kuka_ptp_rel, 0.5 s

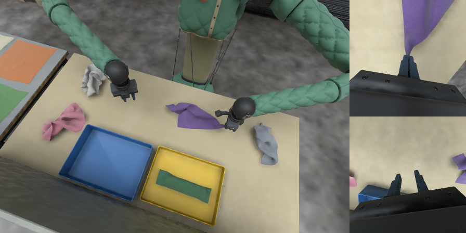R joints 88 55 -99 118 84 -81 32, 668 -239 130, -1 0 -100, -53 85 0, 35. L joints 73 62 -90 123 74 -81 -28, 617 282 64, 0 0 -100, -100 1 0, 2. Torso joints 718. Base. Camera 988 84 847, -39 -9 -92, -31 95 4

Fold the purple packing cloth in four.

R: PTP_REL {A1 -0.09, A2 -4.24, A3 -1.11, A4 -0.58, A5 -0.76, A6 1.04, A7 -12.48}
L: GRIP(0.0)
